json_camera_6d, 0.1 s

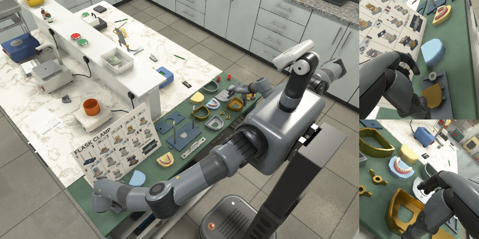R 357 -120 1677, -6 59 80, -80 -51 32, 94, tips 17 -9 123, 29 101 125, 6 103 125, -18 103 121. L -292 361 1281, -9 59 80, -15 79 -60, 30, tips 17 -15 108, 27 -78 109, 6 -44 75, -13 -40 67. Base. Camera 2180, 0 -63 -78
{"right": {"position": [0.357, -0.120, 1.677], "rotation": [-0.603, 0.619, -0.503, -0.795, -0.513, 0.322], "gripper": 0.094, "thumb": [0.017, -0.009, 0.123], "index": [0.029, 0.101, 0.125], "middle": [0.006, 0.103, 0.125], "ring": [-0.018, 0.103, 0.121]}, "left": {"position": [-0.292, 0.361, 1.281], "rotation": [0.985, 0.170, -0.020, -0.148, 0.786, -0.600], "gripper": 0.030, "thumb": [0.017, -0.015, 0.108], "index": [0.027, -0.078, 0.109], "middle": [0.006, -0.044, 0.075], "ring": [-0.013, -0.040, 0.067]}, "base": [0.000, 0.000, 0.000]}

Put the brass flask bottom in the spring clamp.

{"right": {"position": [0.357, -0.120, 1.677], "rotation": [-0.603, 0.619, -0.503, -0.795, -0.514, 0.322], "gripper": 0.094, "thumb": [0.017, -0.009, 0.123], "index": [0.029, 0.102, 0.125], "middle": [0.006, 0.103, 0.124], "ring": [-0.018, 0.103, 0.121]}, "left": {"position": [-0.298, 0.381, 1.284], "rotation": [0.980, 0.196, -0.029, -0.173, 0.777, -0.605], "gripper": 0.029, "thumb": [0.017, -0.014, 0.108], "index": [0.027, -0.078, 0.109], "middle": [0.006, -0.044, 0.075], "ring": [-0.013, -0.040, 0.066]}, "base": [0.000, 0.000, 0.000]}
